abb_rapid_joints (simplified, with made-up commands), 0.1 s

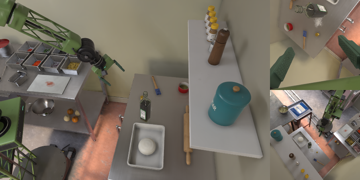R joints 4 21 112 1 17 68, 835 -57 404, 49 -3 -87, -84 -29 -46, 104. Torso joints 742. Camera 743 -812 1141, 17 63 -75, 95 -30 -4
MoveAbsJ [4.3,21.4,112.3,1.0,17.1,68.3], v10, fine, tool0;
g_MoveTo 104.0;
Set_torso [742.5];

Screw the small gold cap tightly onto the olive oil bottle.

MoveAbsJ [3.9,23.3,112.8,-0.2,14.1,60.4], v200, fine, tool0;
